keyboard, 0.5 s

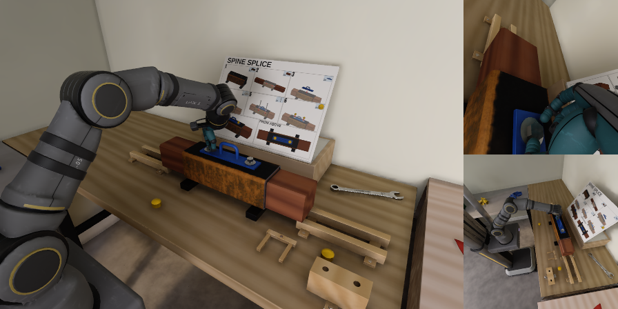R -75 395 756, 1 100 -1, -34 1 94, 13, tips 14 21 90, 14 58 92, 6 36 61. Base. Camera 1348, -1 48 88, 100 2 0

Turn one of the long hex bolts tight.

> middle 0 0 1
